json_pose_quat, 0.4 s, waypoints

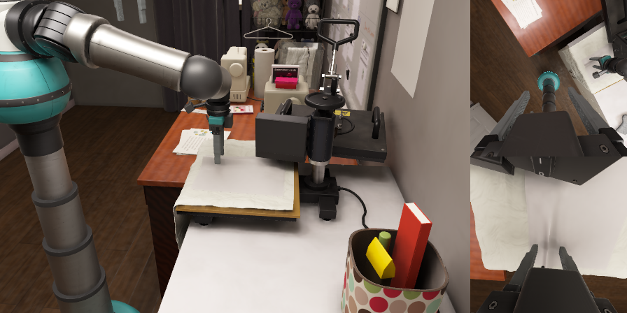R 347 -316 1036, 1 1 -100, -91 -42 -1, 44. L 338 -27 1409, 0 0 -100, 0 -100 0, 80. Camera -480 -925 1583, 73 49 -47, 55 -84 -1
{"right": {"position": [0.347, -0.316, 1.036], "rotation": [0.008, -0.843, 0.538, 0.002], "gripper": 0.044}, "left": {"position": [0.338, -0.027, 1.409], "rotation": [0.000, 1.000, 0.001, 0.000], "gripper": 0.080}}

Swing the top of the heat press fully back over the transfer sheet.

{"right": {"position": [0.390, -0.321, 1.117], "rotation": [0.061, -0.716, 0.695, -0.025], "gripper": 0.046}}
